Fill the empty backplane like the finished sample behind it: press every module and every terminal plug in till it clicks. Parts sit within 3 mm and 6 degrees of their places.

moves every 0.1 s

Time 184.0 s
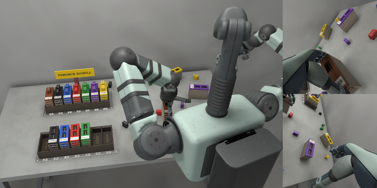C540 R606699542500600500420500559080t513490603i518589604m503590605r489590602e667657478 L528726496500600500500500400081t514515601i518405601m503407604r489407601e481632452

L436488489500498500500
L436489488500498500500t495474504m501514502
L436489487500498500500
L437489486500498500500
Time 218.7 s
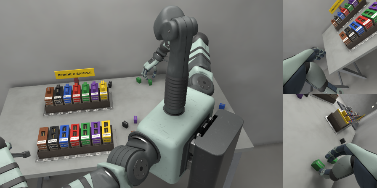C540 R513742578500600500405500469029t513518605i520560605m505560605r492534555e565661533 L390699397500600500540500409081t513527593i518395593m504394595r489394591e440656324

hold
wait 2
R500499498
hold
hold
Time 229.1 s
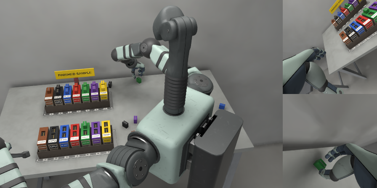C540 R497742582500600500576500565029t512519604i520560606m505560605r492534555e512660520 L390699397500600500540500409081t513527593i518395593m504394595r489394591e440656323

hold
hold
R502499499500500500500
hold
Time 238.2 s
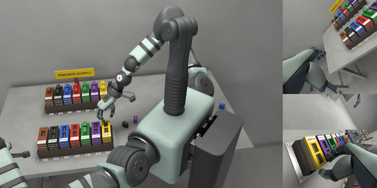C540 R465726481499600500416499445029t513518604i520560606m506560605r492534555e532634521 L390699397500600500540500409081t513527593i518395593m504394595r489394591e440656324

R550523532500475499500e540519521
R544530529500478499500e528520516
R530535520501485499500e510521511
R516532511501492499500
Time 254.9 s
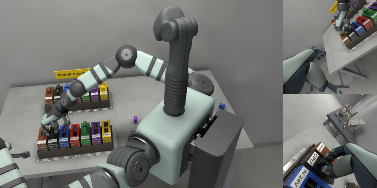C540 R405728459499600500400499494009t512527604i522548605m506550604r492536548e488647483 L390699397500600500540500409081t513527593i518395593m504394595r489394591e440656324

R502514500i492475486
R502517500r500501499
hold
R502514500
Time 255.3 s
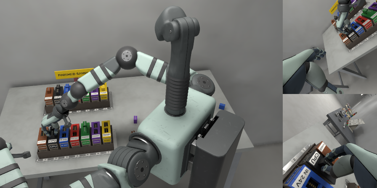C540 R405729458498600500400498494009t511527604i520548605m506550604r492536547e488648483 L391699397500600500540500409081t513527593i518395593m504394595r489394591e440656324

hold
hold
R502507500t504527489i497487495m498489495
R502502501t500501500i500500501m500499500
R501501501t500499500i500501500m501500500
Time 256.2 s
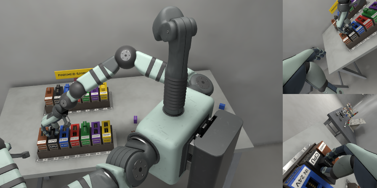C540 R405729459500600501400500494014t511524604i521550606m506552604r492537547e488647483 L390699397500600500540500409081t513527593i518395593m504394595r489394591e440656324

R502494500t501493500i500510500m500510500r500499504
R501476500t501493500i499510499m499511500e503491500
R502461500t501496500i499506500m499506501r500499504
R502469501m499501501r500499504
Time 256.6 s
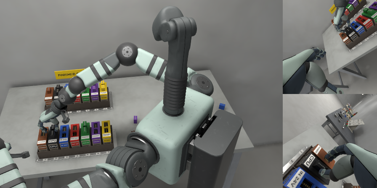C540 R405720458499600501400499494031t512518604i520560605m506563605r492535551e490643483 L390699397500600500540500409081t513527593i518395593m504394595r489394591e440656324

R502487500m500498500r500499504
Rt500501500r500499504
R501500500
Rm500499500 B500500499
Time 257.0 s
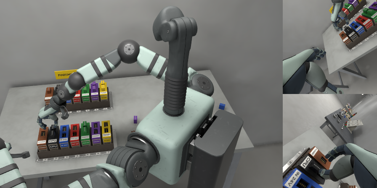C540 R405717458499600501400500494030t512518604i520560606m506561605r492534555e490641483 L390699397500600500540500409081t513527593i518395593m504394595r489394591e440656324

B500504490
B500511473
B500519455
B500524443
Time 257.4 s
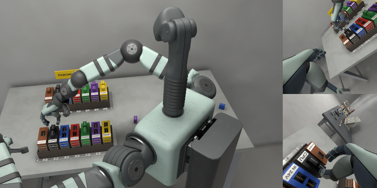C540 R407717465499600501400499501029t512519604i520560606m506560605r492534556e493641483 L388699405500600500534500406081t513527593i518395593m504394595r489394591e432656327

B500526438
B501526439
B501522447
B500515462
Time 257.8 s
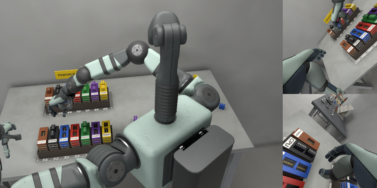C540 R411718478500600501402500518029t512519604i520560606m506560605r492534556e501641481 L382699422500600500517500402081t513527593i518395593m504394595r489394591e413656339

B500507482
hold
hold
hold
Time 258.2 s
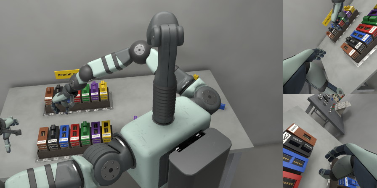C540 R413717480499600501402499521029t512519604i520560606m506560605r492534556e502641481 L382699426500600500514500401081t513527593i518395593m504394595r489394591e410656341

hold
hold
R513501507500504500500
R527502516500509500500
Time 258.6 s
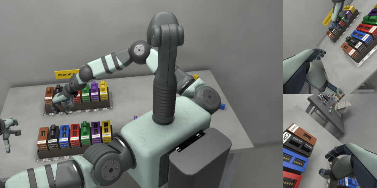C540 R414718481500600501403500523029t512519604i520560606m506560605r492534556e503640482 L382700425500600500514500401081t513527593i518395593m504394595r489394591e410656341

R542504526500514500500
R551506532500517500500
R554507534500519500500
R554507535500519500500
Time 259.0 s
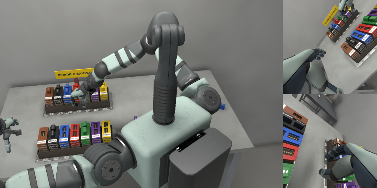C540 R433720494500600501411499545029t512519604i520560606m506560605r492534556e514635491 L382699426500600500514500401081t513527593i518395593m504394595r489394591e410656341

R555508535500519500500e532497522 L501499499
R555508534500519500500
R555508534500519500500
R555507535500519500500
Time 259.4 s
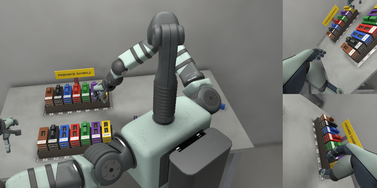C540 R455724508500600501426499567029t512519604i520560606m506560605r492534556e528634499 L382699426500600500514500401081t513527593i518395593m504394595r489394591e410656341

R555506534500519500500
R555507534500519499500
R555507534500519499500e533505512
R555507535500519500500
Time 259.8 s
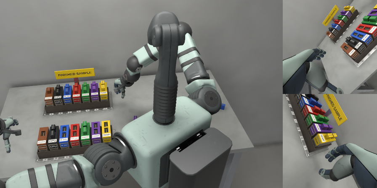C540 R478727522500600501447500585029t512519604i520560606m506560605r492534556e542634504 L382699425500600500514500401081t513527593i518395593m504394595r489394591e410656341

R555507535500519500500
R555507535500519500500
R555507534500519500500
R555507534500519500500
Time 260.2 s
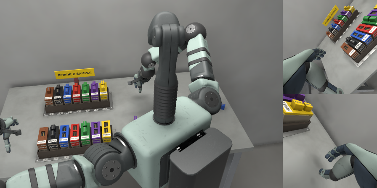C540 R500730537500600500473500596029t512519604i520560606m506560605r492534556e557636507 L382699426500600500514500401081t513527593i518395593m504394595r489394591e410656341

R555507534500519500500e532512504
R555508534500519500500e531513503
R555508534500518500500e527513502
R555507534501518499500e524512501
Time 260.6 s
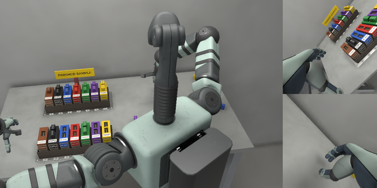C540 R523733552500600500500500600029t512519604i520560606m506560605r492534556e571641508 L382699426500600500514500401081t513527593i518395593m504394595r489394591e410656341

R555506534501519499500
R554507534500519500500
R554507534500519500500
R554507533500519500500
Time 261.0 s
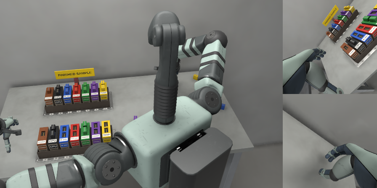C540 R545737566500600499527501596029t512519604i520560606m506560605r492534556e579646508 L382699426500600500514500401081t513527593i518395593m504394595r489394591e410656341

R554506533501519500500
R554506534501519500500
R554507534501519500500
R552507532500518500500
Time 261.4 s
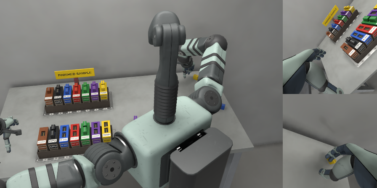C540 R567740581500600500553500585029t512519604i520560606m506560605r492534556e579652510 L382699426500600500514500401081t513527593i518395593m504394595r489394591e410656341

R543505527501515500500
R532503520501511500500
R517500510501506500500
R506499502
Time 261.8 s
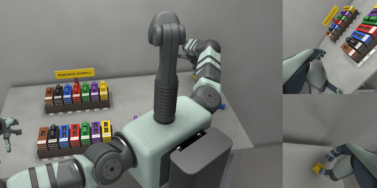C540 R581742590500600500566501575029t512519604i520560606m506560605r492534556e574658513 L382699426500600500514500401081t513527593i518395593m504394595r489394591e410656341

hold
hold
hold
hold
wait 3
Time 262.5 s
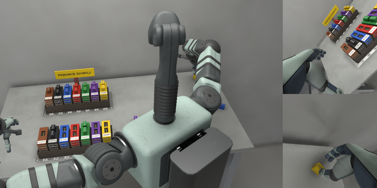C540 R581742590500600500566500575029t512519604i520560606m506560605r492534556e574658513 L382699426500600500514500401081t513527593i518395593m504394595r489394591e410656341

R500508495500501500500t500503500i500496500m500497500
R500516492500502500500t500505500i500494500m500496500
R501517494i500494500m500496500
R501513497500501500500t500504500i500494500m500496500
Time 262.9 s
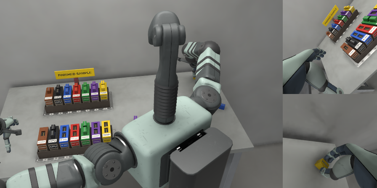C540 R581747588500600500568500574021t512522604i520555606m506557605r492534556e574661513 L382699426500600500514500401081t513527593i518395593m504394595r489394591e410656341

R501507499t500504500i500494499m500496500
R500502499t500504500i500494499m500496500
Rt500504500i500494500m500496500
Rt500499500i500501500m500495500
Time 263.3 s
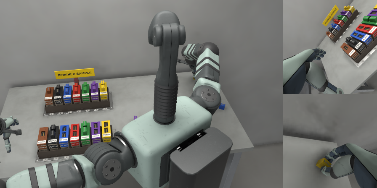C540 R581749588500600500568500573013t512525605i520550606m506552605r492534556e573662514 L382699426500600500514500401081t513527593i518395593m504394595r489394591e410656341

Rt501503499i500499499m500500499
Rt501508498i499497499m499499499r500500499
R500498498t501513496i499495498m499498498r500500497
R496488494500497500500i499494498m500495498
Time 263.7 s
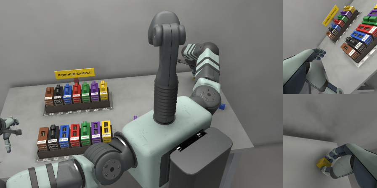C540 R581749588500600500568500574012t512526604i520550606m505552605r492534554e573662514 L382699426500600500514500401081t513527593i518395593m504394595r489394591e410656341

R489478488500493500500t501511497m500495498e516481493
R476475475500485500500r500500498e527474487
R464478464500479499500r500500498e532475482
R457483457500475499500r500500498
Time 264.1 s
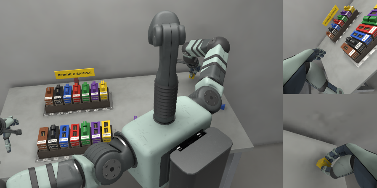C540 R572740579500600500552500585012t512527604i520550605m505552605r492534552e584652508 L382699426500600500514500401081t513527593i518395593m504394595r489394591e410656341

R455487456500473500500
R454491456499473500500r500500498
R454492456499473500500
R454491456499473500500e510496493
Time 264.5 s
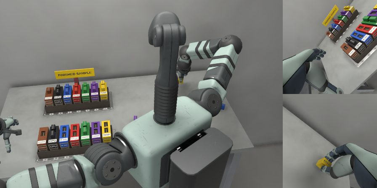C540 R552736561501600501515499599012t512527604i520550605m505552605r492534549e593648503 L382699426500600500514500401081t513527593i518395593m504394595r489394591e410656341

R454491456499473500500r500501498e506497495
R454490456499473500500
R453490456499473501500
R453490456499473501500
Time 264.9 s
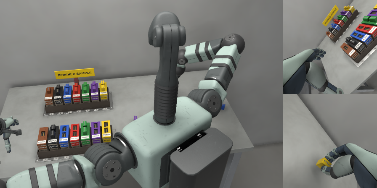C540 R533731543500600500476500597012t512527604i520550605m505552605r492535548e593645501 L382699426500600500514500401081t513527593i518395593m504394595r489394591e410656341

R454491456499473500500i499493498r499501499
R454491456500473500500
R454490456500473500500e476488506
R454490456499473501500
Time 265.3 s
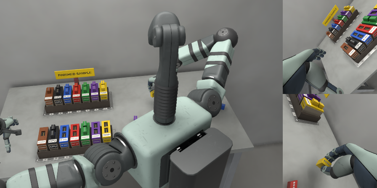C540 R514728524501600501441500581012t512527604i520550605m505552605r491536547e585639503 L382699426500600500514500401081t513527593i518395593m504394595r489394591e410656341

R454490457499473501500
R454490457499473500500
R454490456500473500500
R454490456500473500500
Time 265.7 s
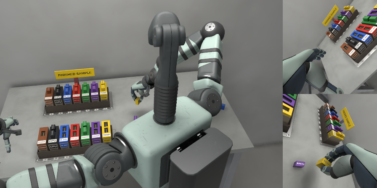C540 R494724506501600500414500552012t512527604i520550605m505552605r491536547e570633504 L382699426500600500514500401081t513527593i518395593m504394595r489394591e410656341

R454490456499473501500e460493500
R454490456499473501500e460496500
R455491457500473501500e458497497
R455493457500473500500e455499495
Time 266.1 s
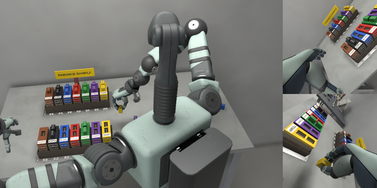C540 R475720488500600500401500515012t512527604i520550605m505552605r491536547e552630503 L382699426500600500514500401081t513527593i518395593m504394595r489394591e410656341

R457498459499475500500
R468506468499481501500
R481514480500488501500
R493511491500495501500
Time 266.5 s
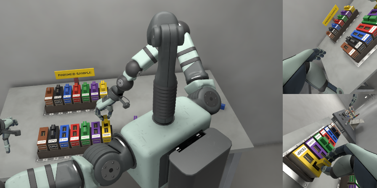C540 R460722474500600500401500486012t512527604i520550605m505552605r491536547e537632502 L382699425500600500514500401081t513527593i518395593m504394595r489394591e410656341

hold
hold
R502499500500500500500
hold
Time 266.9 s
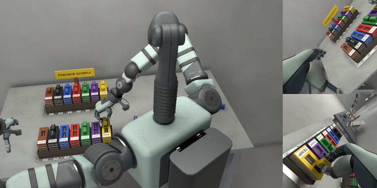C540 R460723474500600500401500485012t512527604i520550605m505552605r491536547e536633502 L382699426500600500514500401081t513527593i518395593m504394595r489394591e410656341

hold
hold
hold
R502499501
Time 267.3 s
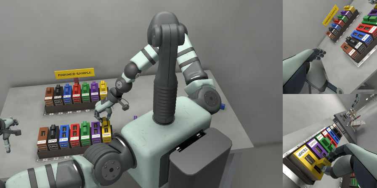C540 R460723474500600500401500485012t512527604i520550605m505552605r491536547e536633502 L382699425500600500514500401081t513527593i518395593m504394595r489394591e410656341

R502499502
R502499501
hold
hold
R503502502499506502500
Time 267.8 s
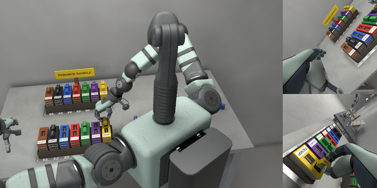C540 R460723474500600500401500485012t512527604i520550605m505552605r491536547e536633502 L382699425500600500514500401081t513527593i518395593m504394595r489394591e410656341

R504505504497511503500
R504506503497509502500
R503504502499504501500
R502504500
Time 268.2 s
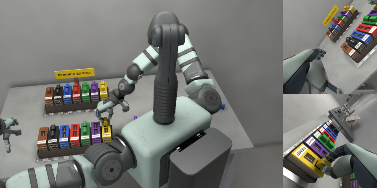C540 R461725475497600497400497496012t512527604i520550605m505552605r491536547e537635503 L382699426500600500514500401081t513527593i518395593m504394595r489394591e410656341

R501504499
R501505499
R502505500
hold
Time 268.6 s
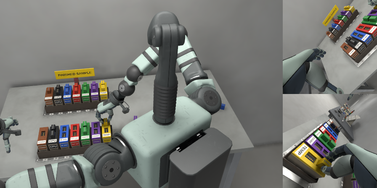C540 R461727475497600497400497496011t512527604i520550605m505552605r491536547e536636503 L382699425500600500514500401081t513527593i518395593m504394595r489394591e410656341

hold
hold
R502503500t503522491i497487495m500490496r500500501
R502505500t506537480i496480490m499483492
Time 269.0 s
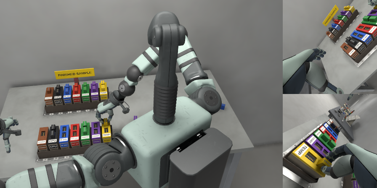C540 R461727475497600497400497496011t512527604i520549605m506551604r491536547e536636504 L382699425500600500514500401081t513527593i518395593m504394595r489394591e410656341

R502508500501500500500t508544470i495475486m498479488
R502511499
R502514499i496475486m497479488
R502517500t509544469i496476487m497478487r500500499
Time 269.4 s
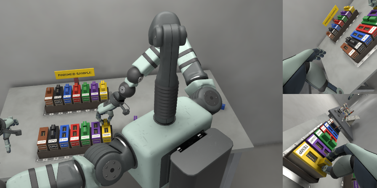C540 R461729475496600498400496496009t511528604i520549605m506551604r491536548e535637504 L382699425500600500514500401081t513527593i518395593m504394595r489394591e410656341

hold
hold
R502514501
hold
R502512501t507536480i497482492m498483492
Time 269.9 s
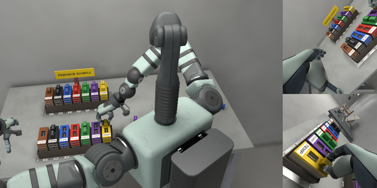C540 R461729475495600498400495496009t510528604i519548605m506550604r491536547e535637504 L382699425500600500514500401081t513527593i518395593m504394595r489394591e410656341

R502507501t502514496i499494498m499494498
R502502500t500499500i499500500m499500500
R502501500i499501500m499500500
Rm500501500
